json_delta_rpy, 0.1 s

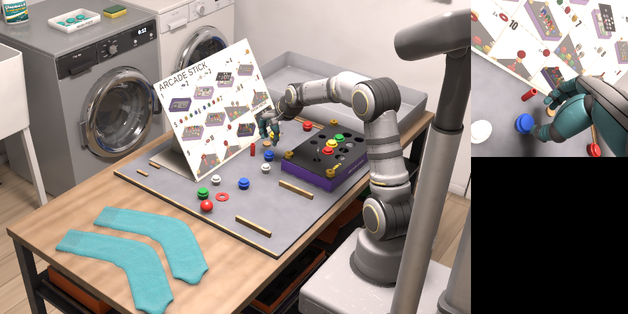R 529 -197 84, 0 0 -100, 95 -32 0, 37, tips 13 14 105, 18 64 105, 4 64 105. Base. Camera -305 1063 1023, 50 -66 -55, -79 -61 1

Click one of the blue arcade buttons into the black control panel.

{"arm": {"position": {"x": -0.3, "y": 0.1, "z": -4.2}}}
